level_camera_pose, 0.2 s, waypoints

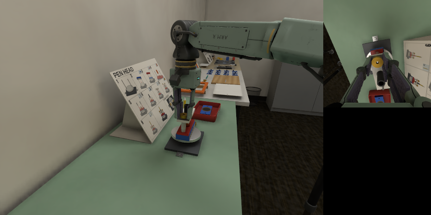R 71 244 546, 0 100 0, -86 0 51, 26. Camera 1186, -1 38 92, 100 2 0
R518561386500600500414500551026

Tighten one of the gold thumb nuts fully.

R518561386500600500416500554000
